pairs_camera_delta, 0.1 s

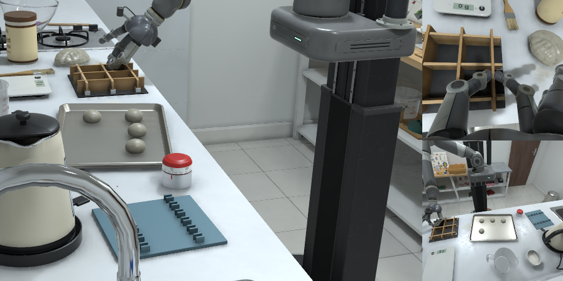R -298 -232 2121, -68 71 18, -25 -46 86, 1, tips 0 -12 176, 30 125 157, 0 12 177, -30 125 157. Camera 643, 4 -92 -38

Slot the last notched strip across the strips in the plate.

position x=+0 y=+0 z=+0 grip=+1 thumb thumb_x=+0 thumb_y=-7 thumb_z=-2 index index_x=+0 index_y=+0 index_z=+0 middle middle_x=+0 middle_y=+5 middle_z=-1 ring ring_x=+0 ring_y=+1 ring_z=+0
